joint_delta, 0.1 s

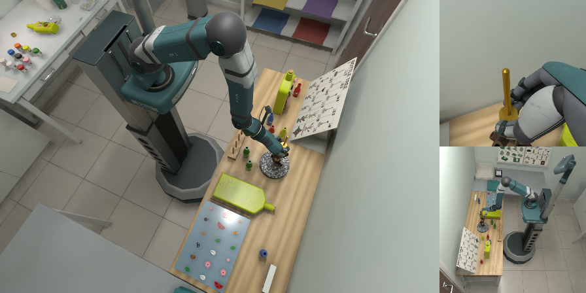R joints 1 53 125 -49 56, 585 28 262, 43 49 -76, 74 -68 -3, 23, tips 14 26 124, 21 64 126, 4 65 126. Torso joints 858. Base. Camera 550 -421 1163, -21 35 -91, 91 41 -6

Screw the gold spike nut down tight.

R493443450724296508t500495500i500506500m500505500 B500500500
